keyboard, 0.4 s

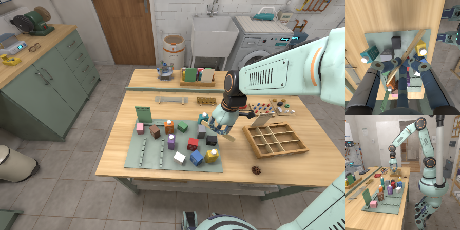R 196 500 316, 0 100 1, -59 0 -80, 0, tips 0 -10 146, 5 4 146, -6 4 146. Base. Camera 683, 0 78 62, 100 0 0

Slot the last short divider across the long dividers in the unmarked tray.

> d93 r8 w10 e11 z6
